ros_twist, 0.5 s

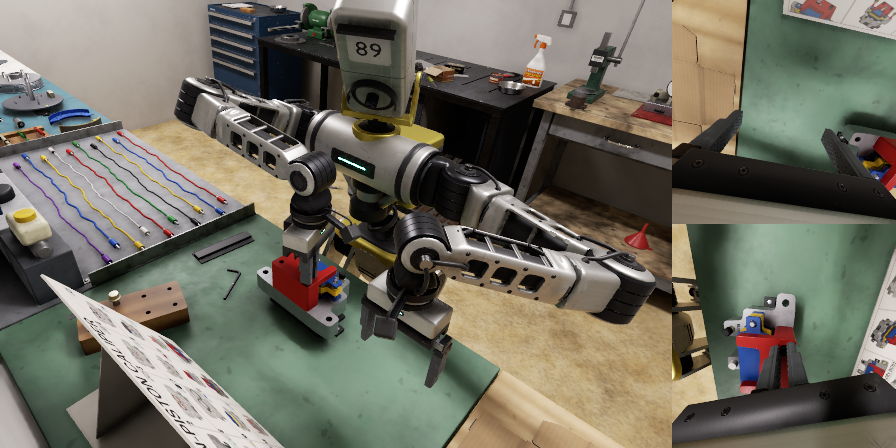R 316 84 144, 0 0 -100, 95 31 0, 10. L 350 310 148, 0 0 -100, -1 -100 0, 110. Base. Camera 747 505 664, -63 -54 -56, -67 74 6

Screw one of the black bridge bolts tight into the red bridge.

right_twist: {linear: {x: 0.000, y: 0.000, z: -0.001}, angular: {x: 0.00, y: 0.00, z: -1.96}}
right_gripper: {position: 0.000}
left_twist: {linear: {x: 0.000, y: 0.000, z: 0.000}, angular: {x: 0.00, y: 0.00, z: 0.00}}
left_gripper: {position: 0.110}
cmd_vel: {linear: {x: 0.000, y: 0.000}, angular: {z: 0.000}}
